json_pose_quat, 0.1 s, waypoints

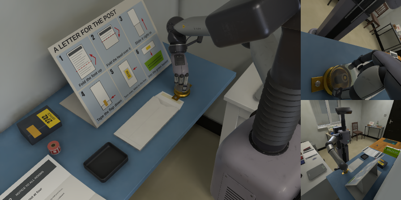R 488 -267 40, 1 0 -100, -77 64 0, 33, tips 14 8 105, 13 69 105, 5 38 53, -9 36 47. Base. Camera -76 388 846, 52 -46 -72, -69 -72 -4
{"arm": {"position": [0.488, -0.267, 0.040], "rotation": [0.004, -0.424, 0.906, 0.000], "gripper": 0.033, "thumb": [0.014, 0.008, 0.105], "index": [0.013, 0.069, 0.105], "middle": [0.005, 0.038, 0.053], "ring": [-0.009, 0.036, 0.047]}, "base": [0.000, 0.000, 0.000]}

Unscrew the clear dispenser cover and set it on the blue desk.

{"arm": {"rotation": [0.000, -0.762, 0.648, -0.001], "gripper": 0.017, "thumb": [0.014, 0.029, 0.102], "index": [0.015, 0.046, 0.101], "middle": [0.005, 0.037, 0.053], "ring": [-0.009, 0.035, 0.048]}}
